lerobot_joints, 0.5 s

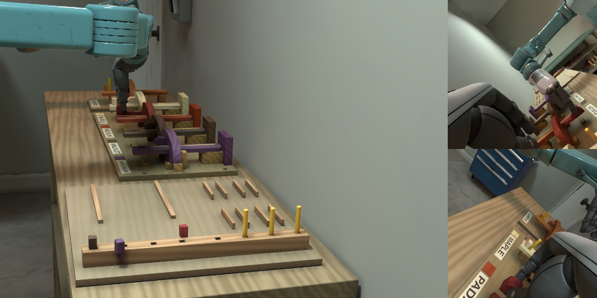R joints 96 5 -94 82 98 -49 -16, 454 132 76, -1 1 -100, 2 100 1, 2, tips 15 35 125, 15 60 126, 7 44 65. L joints 62 51 -31 70 126 -91 -72, 522 289 163, 4 -53 -85, -6 85 -53, 5, tips 16 -37 125, 21 -56 125, 4 -57 125. Torso joints 271. Base. Camera 220 -1396 424, 30 91 -28, 95 -30 4
{"right_j1.pos": 96.2, "right_j2.pos": 5.2, "right_j3.pos": -93.9, "right_j4.pos": 82.2, "right_j5.pos": 97.7, "right_j6.pos": -48.8, "right_j7.pos": -15.6, "right_grip.pos": 2, "right_thumb_x.pos": 14.9, "right_thumb_y.pos": 34.6, "right_thumb_z.pos": 124.7, "right_index_x.pos": 15.5, "right_index_y.pos": 59.9, "right_index_z.pos": 125.9, "right_middle_x.pos": 6.6, "right_middle_y.pos": 43.7, "right_middle_z.pos": 65.0, "left_j1.pos": 62.0, "left_j2.pos": 51.0, "left_j3.pos": -30.5, "left_j4.pos": 69.7, "left_j5.pos": 125.9, "left_j6.pos": -90.6, "left_j7.pos": -72.1, "left_grip.pos": 5, "left_thumb_x.pos": 15.5, "left_thumb_y.pos": -36.6, "left_thumb_z.pos": 124.8, "left_index_x.pos": 21.0, "left_index_y.pos": -56.2, "left_index_z.pos": 125.0, "left_middle_x.pos": 3.6, "left_middle_y.pos": -57.3, "left_middle_z.pos": 125.3, "t1.pos": 270.6, "forward.pos": 0.0, "left.pos": 0.0, "turn_left.pos": 0.0}

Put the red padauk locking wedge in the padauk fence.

{"right_j1.pos": 95.4, "right_j2.pos": 5.4, "right_j3.pos": -94.2, "right_j4.pos": 82.2, "right_j5.pos": 97.2, "right_j6.pos": -48.0, "right_j7.pos": -16.5, "right_grip.pos": 0, "right_thumb_x.pos": 15.2, "right_thumb_y.pos": 42.9, "right_thumb_z.pos": 122.8, "right_index_x.pos": 16.5, "right_index_y.pos": 51.9, "right_index_z.pos": 123.6, "right_middle_x.pos": 6.6, "right_middle_y.pos": 43.7, "right_middle_z.pos": 64.8, "left_j1.pos": 61.9, "left_j2.pos": 50.9, "left_j3.pos": -30.5, "left_j4.pos": 69.6, "left_j5.pos": 125.9, "left_j6.pos": -90.6, "left_j7.pos": -72.2, "left_grip.pos": 6, "left_thumb_x.pos": 15.6, "left_thumb_y.pos": -36.4, "left_thumb_z.pos": 124.8, "left_index_x.pos": 20.9, "left_index_y.pos": -56.4, "left_index_z.pos": 125.0, "left_middle_x.pos": 3.6, "left_middle_y.pos": -57.8, "left_middle_z.pos": 125.8, "t1.pos": 271.3, "forward.pos": 0.1, "left.pos": 0.0, "turn_left.pos": 0.0}
